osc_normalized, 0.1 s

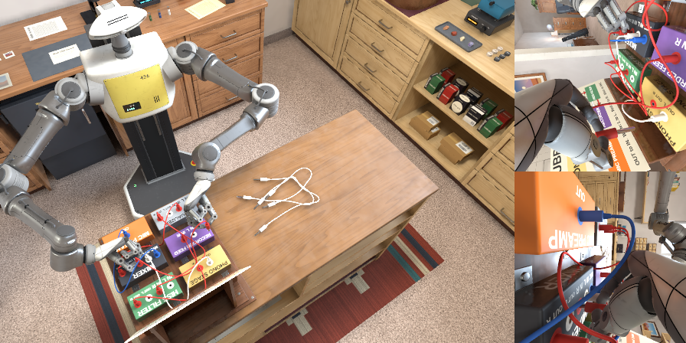R 709 -223 79, 63 49 -60, -54 83 11, 0, tips 18 38 122, 19 60 123, 7 48 68, -11 46 60. L 754 29 214, 80 13 -59, -16 99 0, 0, tips 18 -40 122, 19 -63 123, 7 -48 68, -11 -47 60. Base. Camera 1266 -69 1288, -49 26 -83, 45 89 2

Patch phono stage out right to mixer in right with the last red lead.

[0.003, 0.000, -0.030, 0.000, 0.000, 0.000, 1.00, 0.000, 0.000, 0.000, 0.000, 0.000, 0.000, 0.000, 0.000, 0.000, 0.000, 0.000, 0.000, 0.003, 0.000, -0.002, 0.000, 0.000, 0.000, 1.00, 0.000, 0.000, 0.000, 0.000, 0.000, 0.000, 0.000, 0.000, 0.000, 0.000, 0.000, 0.000, 0.000, 0.000, 0.000]
